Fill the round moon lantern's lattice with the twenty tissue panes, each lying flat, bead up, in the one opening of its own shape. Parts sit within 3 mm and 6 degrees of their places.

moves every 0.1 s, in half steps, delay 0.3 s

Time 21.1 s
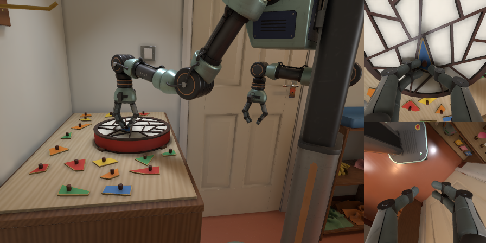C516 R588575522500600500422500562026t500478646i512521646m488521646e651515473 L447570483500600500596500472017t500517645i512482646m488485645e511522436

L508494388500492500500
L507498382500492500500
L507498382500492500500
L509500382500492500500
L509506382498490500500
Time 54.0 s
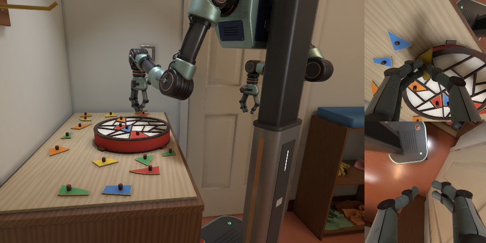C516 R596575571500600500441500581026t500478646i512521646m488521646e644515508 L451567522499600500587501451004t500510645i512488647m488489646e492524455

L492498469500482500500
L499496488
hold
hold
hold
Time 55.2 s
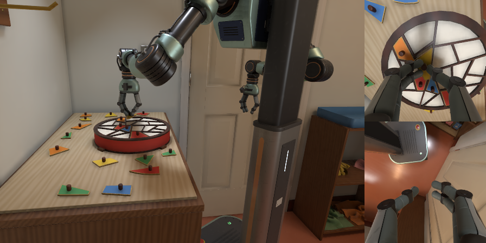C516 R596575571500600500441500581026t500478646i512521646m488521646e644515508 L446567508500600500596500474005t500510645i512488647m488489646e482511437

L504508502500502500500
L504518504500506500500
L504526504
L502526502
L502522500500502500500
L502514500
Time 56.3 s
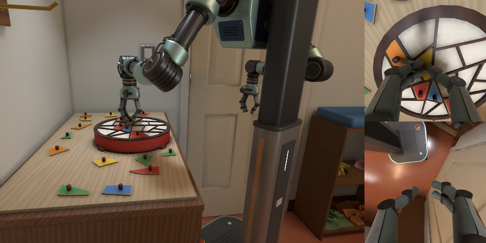C516 R596575571500600500441500581026t500478646i512521646m488521646e644515508 L447574509500600500596500470005t500510645i512488647m488489646e486515440

Lt500501500i500499500m500499500
L502494500t500502500i500498500m500497500
L500486500t500504500i500496500m500496500
L498474498500498502500t500505500i500495500m500495500
L481462488500492500500t500509500i500493500m500493501
L459456474500486500500m500495501
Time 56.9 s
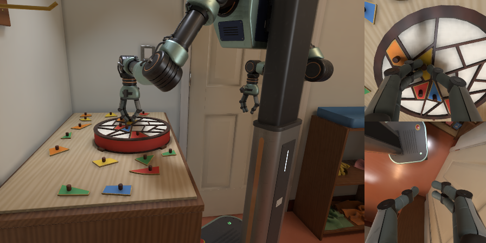C516 R596575571500600500441500581026t500478646i512521646m488521646e644515508 L447573509500600500596500470008t500512646i512487647m488487646e486515440

L431466457500478500500
L411482442500470500500
L401494429500464500500m500499500
L399498421500462500500
L404498418500462500500
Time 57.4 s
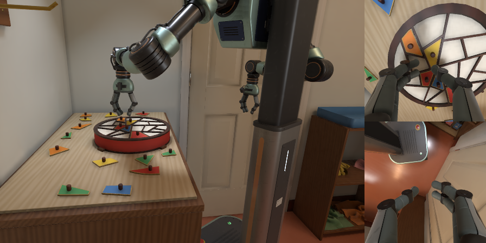C516 R596575571500600500441500581026t500478646i512521646m488521646e644515508 L434565501500600500599500485024t500521646i512479647m488480647e473499432

L406498416500464502500
L409504410498462502500
L415516405498462502500
L421536404500464502500
L429554407500466502500
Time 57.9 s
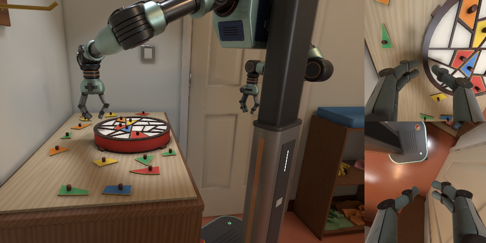C516 R596575571500600500441500581026t500478646i512521646m488521646e644515508 L410565482500600500599500515025t500522646i512479647m488480647e465484429

L447558423500474500500
L461550442498480500500
L480530468498490502500
L495512489498496502500
L502500498
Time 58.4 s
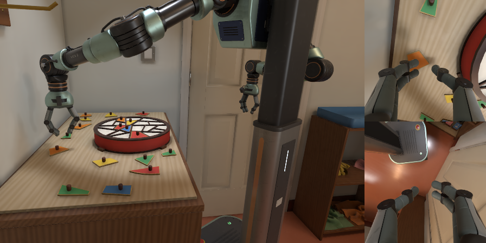C516 R596575571500600500441500581026t500478646i512521646m488521646e644515508 L392576459501600501590499543025t500522646i512479647m488480647e464494439

hold
hold
hold
L502510502t500496500i500505500m500503500
L504522500t500494500i500506500m500505500
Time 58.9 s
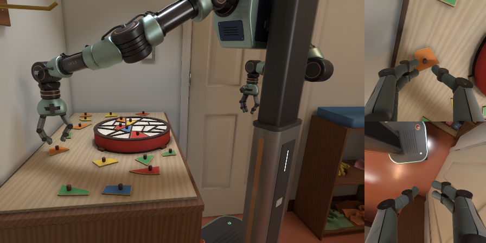C516 R596575571500600500441500581026t500478646i512521646m488521646e644515508 L390579456500600500589500546025t500522646i512479647m488480647e464495440

L504532500i500506500m500505500
L504530500t500494500i500506500m500505500
L502522502t500494500i500506500m500505500
Lm500505500
L502500500t500498499i500503499m500502500
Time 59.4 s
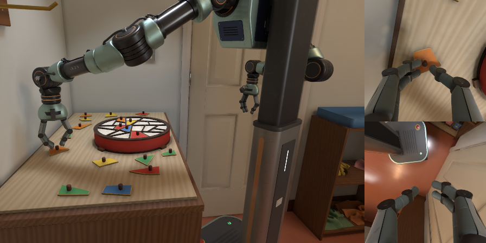C516 R596575571500600500441500581026t500478646i512521646m488521646e644515508 L390585456500600500589500546013t500515646i512485647m488485647e464498444

Lt500495498i500505498m500503499
Lt500494497i500506497m500504498
hold
Lt500494498i500506498
hold
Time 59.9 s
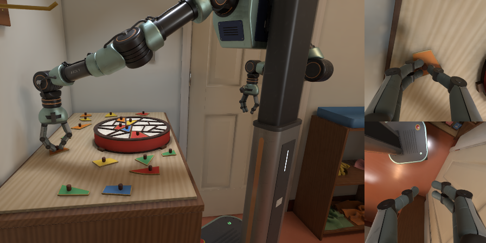C516 R596575571500600500441500581026t500478646i512521646m488521646e644515508 L390586456500600500589500546004t500511645i512489647m488490646e464499446

L502488502i500507498
L504472504
L516448516500504500500
L530428531500512500500
L552422553500518500500
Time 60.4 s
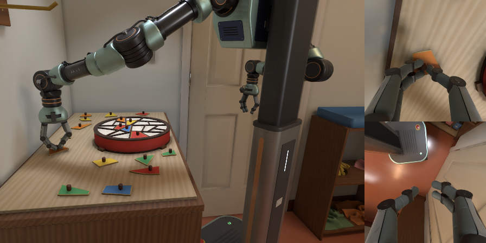C516 R596575571500600500441500581026t500478646i512521646m488521646e644515508 L391583457500600500589500546002t500510645i512488647m488492645e464498444

L568426569500524500500
L584448581500528498500
L590468587502530498500
L594486584502530498500
L595494580502530500500
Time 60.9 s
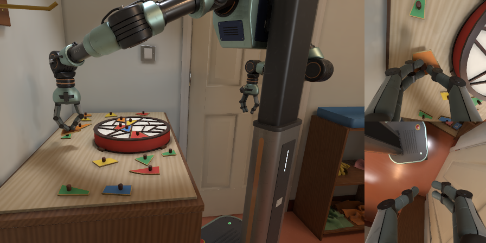C516 R596575571500600500441500581026t500478646i512521646m488521646e644515508 L404568470499600499595501530002t500510645i512489647m488492645e465481428

L599498575500530500500
L603498571500532498500
L605496571502532498500
L604496567502530500500
L605498561500530500500
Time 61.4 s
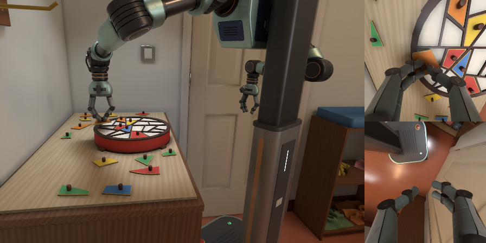C516 R596575571500600500441500581026t500478646i512521646m488521646e644515508 L428567490500600499600500504002t500510645i512489647m488492645e467483426

L605498555500530500500t500496498i500508497m500501500
L587498545500524500500
L568498535500518500500
L538498518
L519500508500504498500
